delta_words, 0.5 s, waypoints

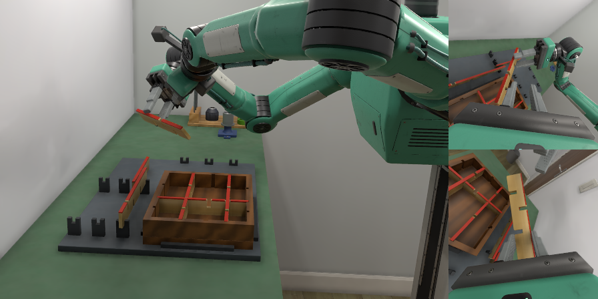R -156 282 1183, -27 57 -78, -52 -77 -38, 35. L -80 208 1081, -26 58 77, 63 -51 59, 28. Base. Camera 510, 1 29 96, 100 -4 0

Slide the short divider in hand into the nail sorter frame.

R right 25 down 7 away 8 tipnear 6 ccw 7 tipleft 8 close 9 L left 41 down 39 away 43 tipaway 0 B500500500
